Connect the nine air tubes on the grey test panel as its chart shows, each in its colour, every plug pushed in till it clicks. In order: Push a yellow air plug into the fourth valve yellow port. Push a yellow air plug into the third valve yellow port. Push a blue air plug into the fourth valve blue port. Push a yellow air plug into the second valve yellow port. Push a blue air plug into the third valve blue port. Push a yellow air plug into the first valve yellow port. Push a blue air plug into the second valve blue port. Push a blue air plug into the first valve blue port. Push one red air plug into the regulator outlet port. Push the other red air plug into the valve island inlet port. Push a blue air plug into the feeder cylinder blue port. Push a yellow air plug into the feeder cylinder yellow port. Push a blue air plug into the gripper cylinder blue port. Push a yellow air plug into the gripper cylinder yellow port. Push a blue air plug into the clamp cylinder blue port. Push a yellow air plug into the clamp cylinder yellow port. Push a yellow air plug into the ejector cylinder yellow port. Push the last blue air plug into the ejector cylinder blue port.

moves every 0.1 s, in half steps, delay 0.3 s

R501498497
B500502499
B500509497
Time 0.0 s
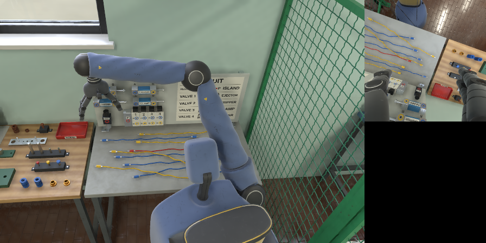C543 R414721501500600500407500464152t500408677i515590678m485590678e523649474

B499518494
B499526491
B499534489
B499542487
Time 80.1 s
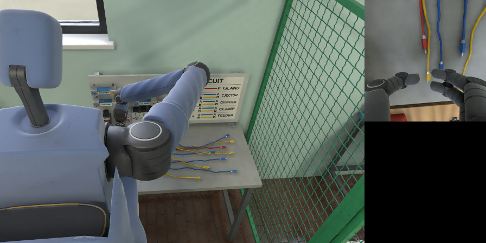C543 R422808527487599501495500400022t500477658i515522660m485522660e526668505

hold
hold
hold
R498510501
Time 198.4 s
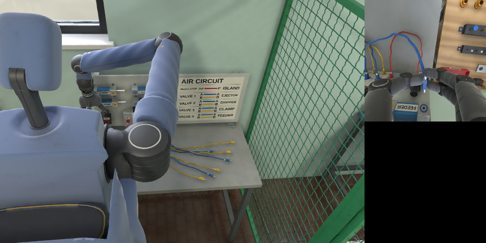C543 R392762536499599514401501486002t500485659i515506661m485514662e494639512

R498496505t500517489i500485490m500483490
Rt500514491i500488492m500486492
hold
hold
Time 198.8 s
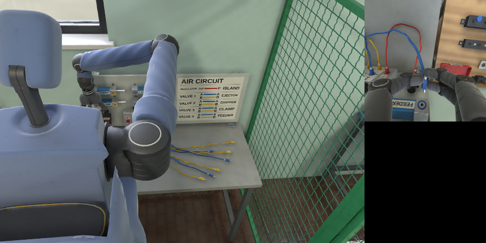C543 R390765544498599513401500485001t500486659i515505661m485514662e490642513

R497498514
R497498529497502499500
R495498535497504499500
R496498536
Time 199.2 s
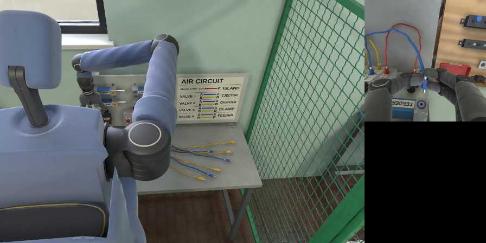C543 R390765544498599514401500485001t500485659i515505661m485514662e490642513

R496498532500502500500
R497498525500502500500
R496496517
R495496513
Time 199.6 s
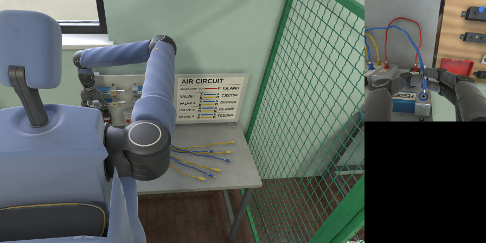C543 R389765553499599512401500487001t500485659i515505661m485514662e488643513

R497498508
Rt500516490i500486491m500485491
Rt500518489i500485490m500483490
Rt500519487i500484489m500482489
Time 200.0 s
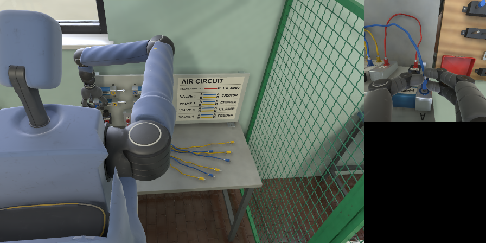C543 R389765556499599512401500488001t500485659i515506661m485513662e486643513

hold
R497496508
R495496515
R495496519
R497496523
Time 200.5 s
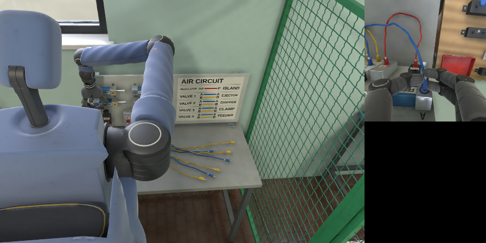C543 R389765557499599512401500488001t500486659i515505661m485514662e486643513

R497496519
hold
hold
hold
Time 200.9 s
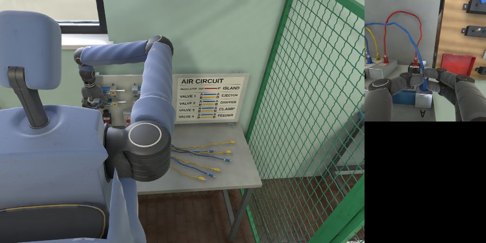C543 R389765559499599511401500488001t500485659i515505661m485513661e484644513

R499496507t500517489i500486490m500484490
R499496498t500507495i500498496m500494495
Rt500495500i500511499m500504498e496494500
R499496498t500491502i500513499m500508499
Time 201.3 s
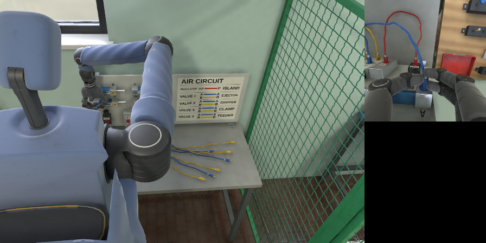C543 R389765559499599512401500488001t500485659i515505661m485513661e484644513

Rt500490502i500514500m500509500
Rt500494500m500506500
Rt500499499i500504500
hold
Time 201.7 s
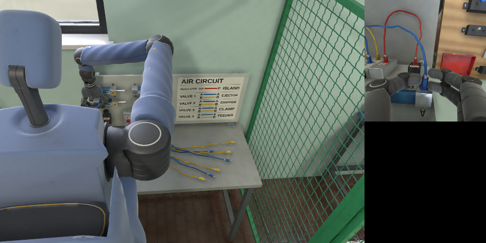C543 R389765559499599512401500488015t500480659i515516660m485518660e485643513

Ri500499500
hold
hold
hold
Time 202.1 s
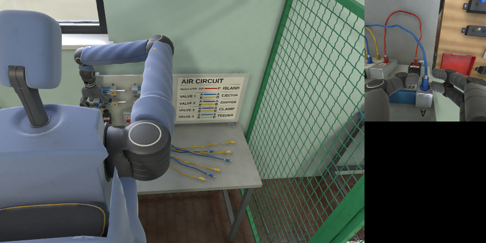C543 R389765559499599512401500488023t500477659i515523660m485522660e485643513

hold
hold
R499482487
R502466478
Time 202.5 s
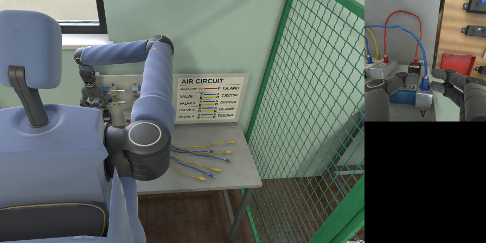C543 R389765559499599512401500488023t500477659i515522660m485522660e485643513

R509456470500502500500
R522456469499506498500e525476498
R552474480499510498500e544484497
R579498491500516500500e567498494
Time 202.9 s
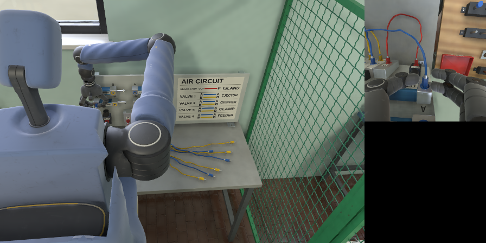C543 R389760556499599512401500488023t500477659i515522660m485522660e487641513

R595514495498520501500
R601522497498520501500
R597522499499520498500
R597526494499520498500e574516484
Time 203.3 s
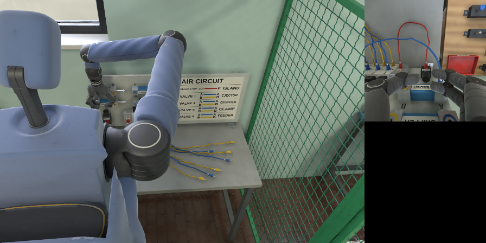C543 R403757553500599513400500498023t500477659i515522660m485522660e498637512

R595524495500520500500e574514480
R598524496502522499500e576518479
R598526496499522498500e575522477
R599524498499520498500e572516476
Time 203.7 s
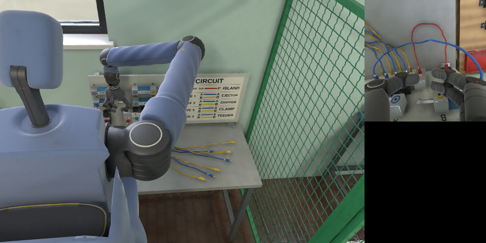C543 R426763553502599512401500514023t500477659i515522660m485522660e517640509

R598530496499520498500e569522473
R596522497502520499500e568518471
R596522497502520499500e570518466
R598524496500520500500e566516466
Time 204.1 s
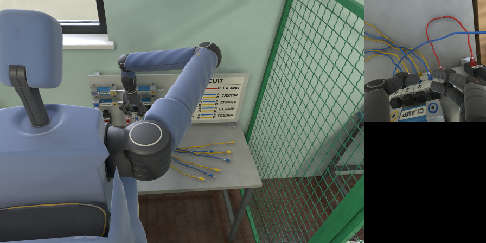C543 R449769553504599512404501530023t500477659i515522660m485522660e534644504

R598524496500520500500e562514466
R598524496502520499500
R596524497502520499500
R599526498499522498500
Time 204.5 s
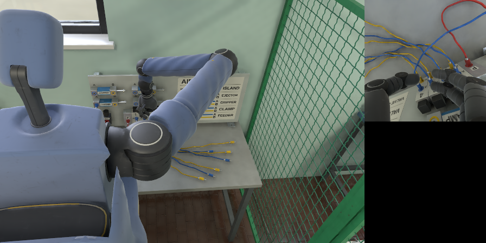C543 R471775553506599511410500544023t500477659i515522660m485522660e550646496

R599524498499522498500e550510464
R599524498502520499500e551506461
R598522496502520499500
R596522497500520500500
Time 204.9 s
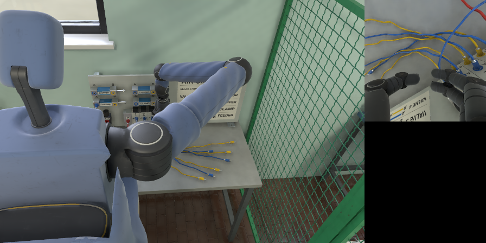C543 R494781553508599510419501558023t500477659i515522660m485522660e564650488

R596524497500520500500
R598526496501520497500e536516466
R599524498501520497500e531510470
R596522497502520499500e529512471
